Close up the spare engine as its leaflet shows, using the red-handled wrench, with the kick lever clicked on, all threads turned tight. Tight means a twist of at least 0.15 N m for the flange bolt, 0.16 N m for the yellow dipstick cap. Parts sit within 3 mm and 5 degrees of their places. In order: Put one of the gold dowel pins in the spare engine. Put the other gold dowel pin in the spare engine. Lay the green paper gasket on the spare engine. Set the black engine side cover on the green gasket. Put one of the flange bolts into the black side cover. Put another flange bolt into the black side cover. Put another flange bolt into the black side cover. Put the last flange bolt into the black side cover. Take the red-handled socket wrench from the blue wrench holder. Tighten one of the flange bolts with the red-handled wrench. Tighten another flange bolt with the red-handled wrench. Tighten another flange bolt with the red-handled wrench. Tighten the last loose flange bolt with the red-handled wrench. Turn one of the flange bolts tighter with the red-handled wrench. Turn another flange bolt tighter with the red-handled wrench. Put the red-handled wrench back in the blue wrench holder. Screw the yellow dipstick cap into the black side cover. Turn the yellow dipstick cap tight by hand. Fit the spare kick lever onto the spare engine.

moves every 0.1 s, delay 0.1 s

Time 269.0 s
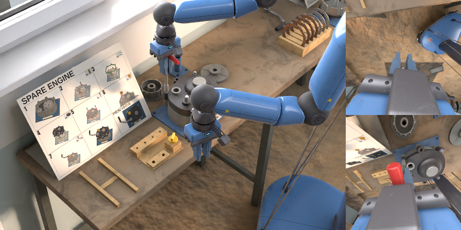C545 R486810611500600500577501563009e564739623 L514814518500600500588500547019e591773527

hold
R500497501
R501492501500503501500
R501489501500520501500
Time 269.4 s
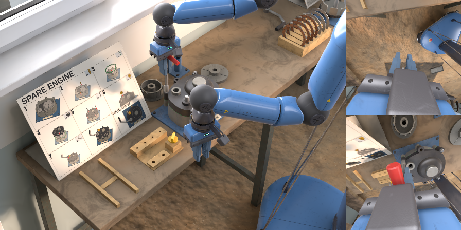C545 R486810611500600500578500563009e564739623 L513814518500600500588500547019e591773527

R501486501500534500500
R501486501501526500500
R500486500
hold
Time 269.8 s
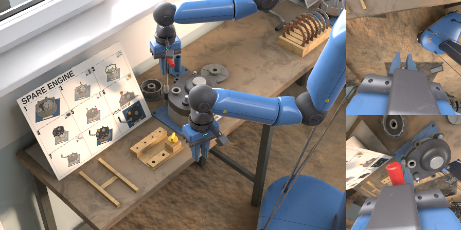C545 R486810611500600500594500534009e566742623 L513814518501600500588500547019e591774527

hold
R500489501
R500492500
R500495500
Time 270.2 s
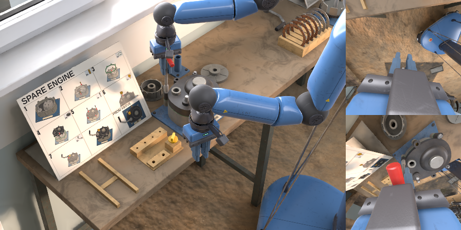C545 R486810611500600500594500534009e566741623 L513814518500600500588500547019e591773527

R500497500500502500500
R500500501
R500502500
hold
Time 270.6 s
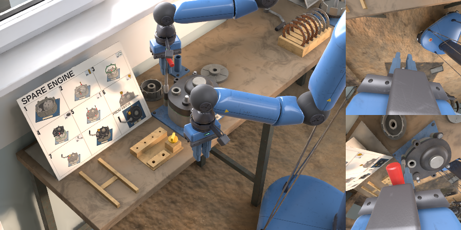C545 R486810611500600499594500533009e564739623 L514814518500600500588500547019e591773527

hold
hold
R501497501
R501493501500504500500
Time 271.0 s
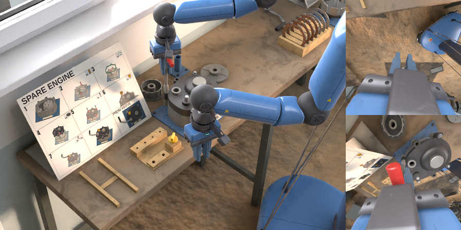C545 R486810611500600500594500533009e564739623 L514814518500600500588500547019e591773527

R501490500501520500500
R501487500501535500500
R501486500500527501500
hold
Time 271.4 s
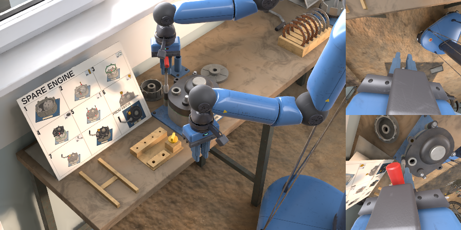C545 R486810611500600500600500503009e566741623 L513815518501600500588500547019e591774527

hold
hold
R500489500
R501492500
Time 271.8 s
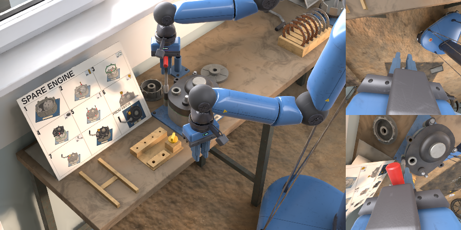C545 R486810611500600499600500500009e566742624 L513814518501600500588500547019e591773527

R501495500
R501498500
R501500500
R500502500
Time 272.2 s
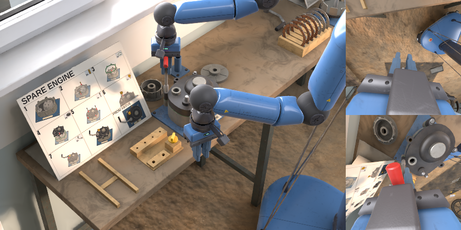C545 R486810611500600500600500499009e565740623 L514814518500600500588500547019e591773527

R501502500
hold
hold
hold
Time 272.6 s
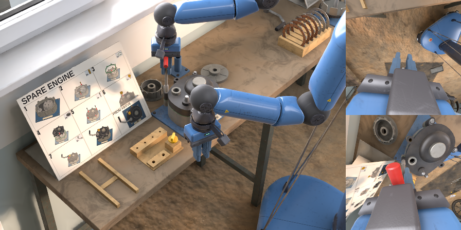C545 R486810611500600500600500499009e565740623 L514814518500600500588500547019e591773527

R500498500
R500493500500504500500
R501490500500520500500
R501487500500536500500
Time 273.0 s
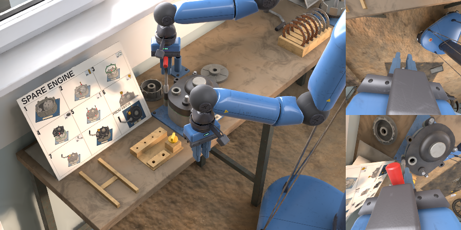C545 R486810611500600500600500494009e565741623 L513814518500600500588500547019e591773527

R501486500500528500500
hold
hold
hold
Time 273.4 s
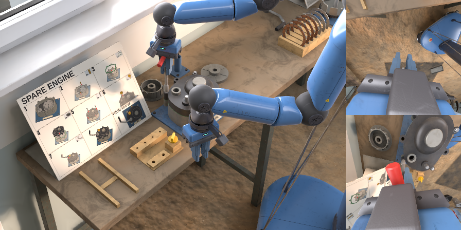C545 R487810611500600500594499467009e566741623 L513814518501600500588500547019e591774527

R501490500
R501493500
R501496500
R501498500500503501500
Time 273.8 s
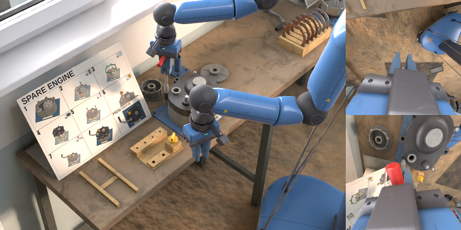C545 R487810611500600500594500466009e565741623 L513814518500600500588500547019e591773527

R501501500
R501502500
R501503500
hold
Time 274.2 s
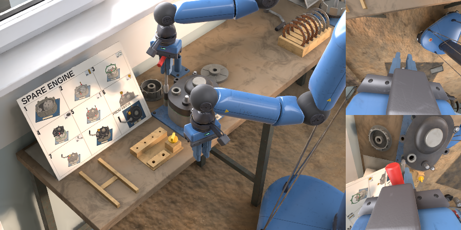C545 R487810611500600500594500466009e565740623 L514814518500600500588500547019e591773527

hold
R500503500500496500500
R500503500500488500500
R500502500500479500500
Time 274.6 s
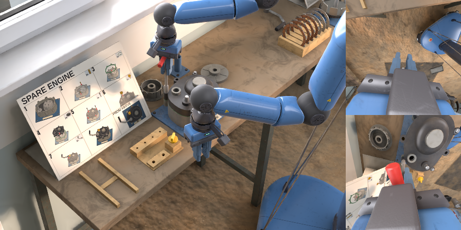C545 R487811611500600500596500471009e565740623 L514814518500600500588500547019e591773527

R500500500500472501500
R500500500500466501500
R499500500500465500500
R499500500500473500500
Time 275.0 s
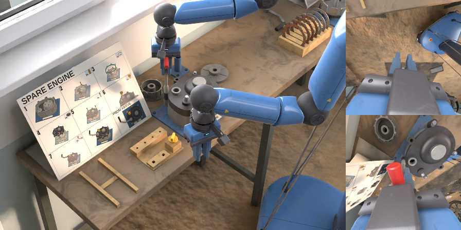C545 R486811611500600500599500511009e565740623 L514814518500600500588500547019e591773527

R500500500500483501500
R500500500500488501500
R500500500500489500500
R500500500500490500500
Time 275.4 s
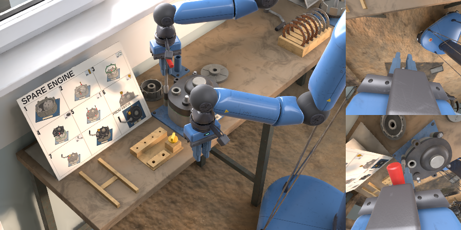C545 R486811611500600500594500533009e564740623 L514814518500600500588500547019e591773527

R500500500500491500500
R500500500500493500500
hold
hold
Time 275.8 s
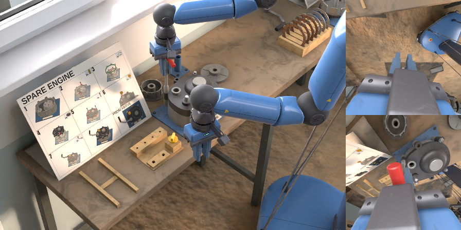C545 R486811611500600500591500542009e564739623 L514814518500600500588500547019e591773527

hold
hold
R500500500500513500500
R501500500500524500500
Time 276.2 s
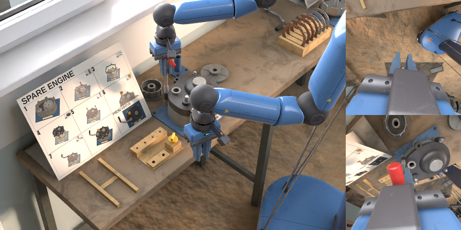C545 R486811611500600500592500540009e564739623 L514814518500600500588500547019e591773527

R501500500500518501500
hold
hold
hold
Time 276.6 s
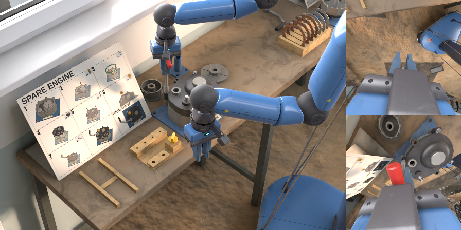C545 R486811611500600500598500522009e565740623 L514814518500600500588500547019e591773527

R500500500500494500500
R500500500500485500500
R499500500501476500500
R499500500500469500500
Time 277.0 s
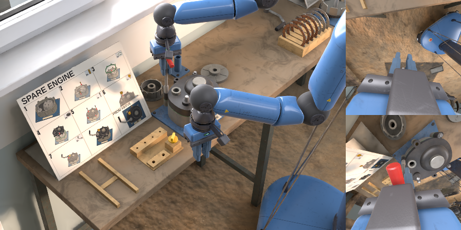C545 R486811611500600500593500536009e565740623 L514814518500600500588500547019e591773527

R499500500500468500500
R500500500500473500500
R500500500500483500500
R500500500500495500500
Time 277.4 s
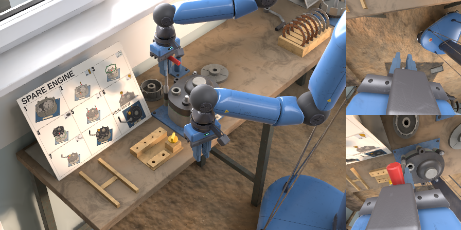C545 R486811611500600500571500570009e564739623 L514814518500600500588500547019e591773527

R500500500500508500500
R500500500500516500500
R500500500500512500500
R500500500500505500500
